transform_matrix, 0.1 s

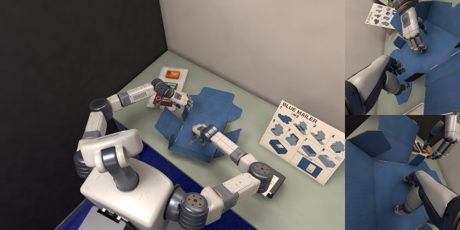R 537 -20 16, 1 0 -100, 57 82 1, 77, tips 13 2 124, 20 91 125, 4 96 125, -12 94 122, -28 95 107. L 649 121 102, 23 2 -97, -10 100 0, 34, tips 15 -22 124, 21 -72 125, 5 -71 125, -12 -72 122, -28 -74 109. Base. Camera -146 -382 1352, 47 35 -81, 45 -89 -12
right matrix: -0.824 0.566 0.011 0.537 0.566 0.824 0.001 -0.020 -0.008 0.007 -1.000 0.016; gripper: 0.077; thumb: 0.013 0.002 0.124; index: 0.020 0.091 0.125; middle: 0.004 0.096 0.125; ring: -0.012 0.094 0.122; little: -0.028 0.095 0.107
left matrix: -0.967 -0.100 0.235 0.649 -0.097 0.995 0.021 0.121 -0.236 -0.002 -0.972 0.102; gripper: 0.034; thumb: 0.015 -0.022 0.124; index: 0.021 -0.072 0.125; middle: 0.005 -0.071 0.125; ring: -0.012 -0.072 0.122; little: -0.028 -0.074 0.109
base: 0.000 0.000 0.000

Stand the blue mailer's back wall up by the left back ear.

right matrix: -0.825 0.565 -0.001 0.533 0.565 0.825 -0.003 -0.025 -0.001 -0.003 -1.000 -0.005; gripper: 0.076; thumb: 0.015 0.002 0.124; index: 0.020 0.092 0.125; middle: 0.004 0.093 0.126
left matrix: -0.967 -0.099 0.234 0.653 -0.097 0.995 0.021 0.120 -0.235 -0.002 -0.972 0.099; thumb: 0.015 -0.023 0.124; middle: 0.005 -0.070 0.125; little: -0.027 -0.073 0.109
